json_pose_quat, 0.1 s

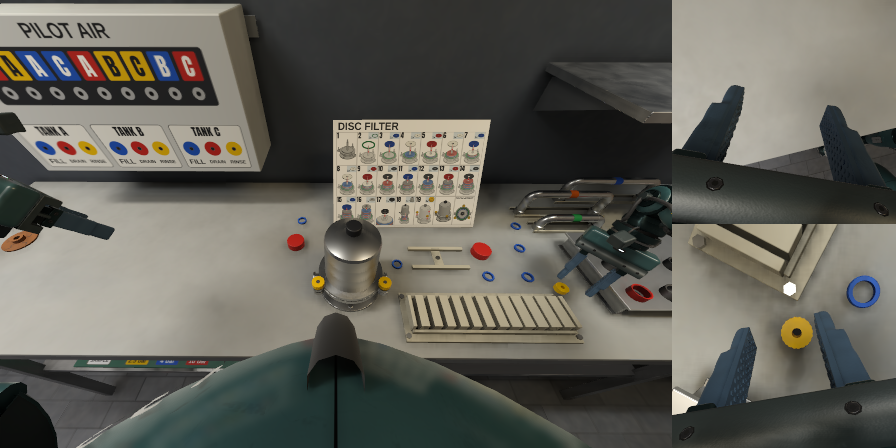R 397 -551 53, -24 30 -92, 78 63 0, 46. L 379 396 266, 38 -18 -91, -42 -91 0, 60. Base. Head 0 47. Camera 109 0 554, 68 0 -73, 0 -100 0
{"right": {"position": [0.397, -0.551, 0.053], "rotation": [0.178, -0.422, -0.885, -0.088], "gripper": 0.046}, "left": {"position": [0.379, 0.396, 0.266], "rotation": [0.047, 0.954, -0.211, 0.209], "gripper": 0.060}, "base": [0.000, 0.000, 0.000], "head": [-0.001, 0.818]}

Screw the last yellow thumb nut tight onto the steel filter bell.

{"right": {"position": [0.396, -0.549, 0.046], "rotation": [0.177, -0.420, -0.886, -0.084]}, "left": {"position": [0.379, 0.396, 0.265]}}
